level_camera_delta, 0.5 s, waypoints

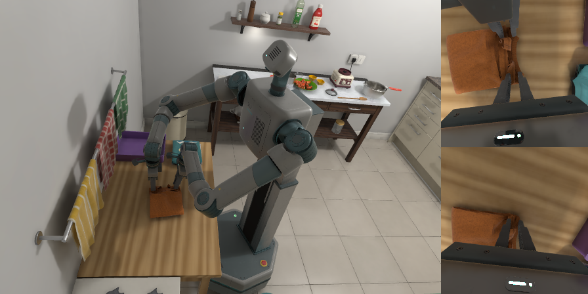R -199 1204 1035, 0 100 0, -19 0 98, 20. L -81 1203 1060, -21 98 -4, -19 0 98, 20. Base. Camera 1238, 9 65 76, 99 -13 0

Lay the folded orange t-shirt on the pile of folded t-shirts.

R496497526 L495497525500500500500 B500500500
